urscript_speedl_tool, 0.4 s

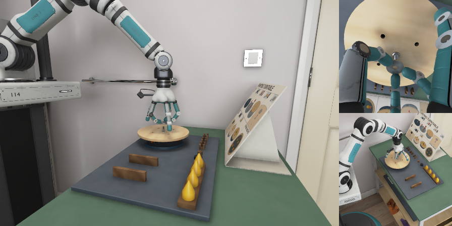R -23 189 753, 1 100 0, 85 0 53, 26, tips 0 -21 133, 94 -31 142, 12 16 132, -12 17 133, -95 -31 142. Base. Camera 288, 0 19 98, 100 0 0

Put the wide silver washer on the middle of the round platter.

speedl(in_tool([0.005, -0.002, 0.012, 0.00, 0.01, -0.03]), a=5)
rq_move(237)
set_thumb([0.000, 0.000, 0.000])
set_index([0.009, -0.002, -0.005])
set_middle([0.000, 0.000, 0.000])
set_ring([0.000, 0.000, 0.000])
set_little([-0.010, -0.003, -0.006])
set_base([0.000, 0.000, 0.000])
